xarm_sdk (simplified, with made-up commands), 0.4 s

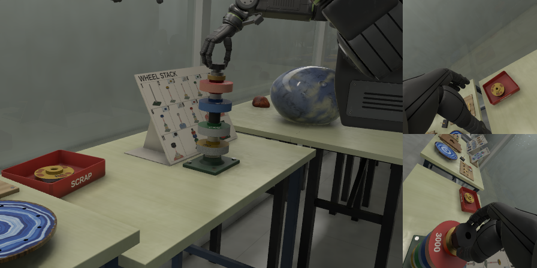R 474 -396 1057, -1 0 -100, 68 73 -1, 41, tips 11 14 104, 18 67 105, 4 68 105, -10 62 102, -23 64 92. L 566 -53 1226, 0 0 -100, -100 0 0, 81, tips 13 10 103, 18 -89 104, 3 -90 105, -11 -90 102, -24 -88 86. Base. Camera 114 876 1207, 29 -92 -27, -95 -31 5
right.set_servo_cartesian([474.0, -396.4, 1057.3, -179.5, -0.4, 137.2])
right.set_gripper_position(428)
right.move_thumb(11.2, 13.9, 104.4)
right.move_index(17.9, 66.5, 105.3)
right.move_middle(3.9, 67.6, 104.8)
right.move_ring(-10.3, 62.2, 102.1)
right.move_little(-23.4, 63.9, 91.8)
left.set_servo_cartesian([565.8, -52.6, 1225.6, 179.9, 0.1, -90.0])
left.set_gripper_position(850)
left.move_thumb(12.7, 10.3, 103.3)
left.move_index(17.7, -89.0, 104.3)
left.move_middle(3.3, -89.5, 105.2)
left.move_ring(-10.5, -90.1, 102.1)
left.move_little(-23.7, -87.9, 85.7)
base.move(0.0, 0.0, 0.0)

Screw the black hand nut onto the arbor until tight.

right.set_servo_cartesian([474.3, -396.0, 1057.3, -179.5, 0.0, 89.8])
right.set_gripper_position(247)
right.move_thumb(16.4, 44.8, 95.2)
right.move_index(16.8, 47.0, 101.3)
right.move_middle(3.8, 57.6, 102.8)
right.move_ring(-10.3, 60.8, 102.1)
right.move_little(-23.4, 62.5, 91.8)
left.set_servo_cartesian([565.8, -52.4, 1225.5, 179.9, 0.1, -90.0])
base.move(0.1, 0.1, 0.0)
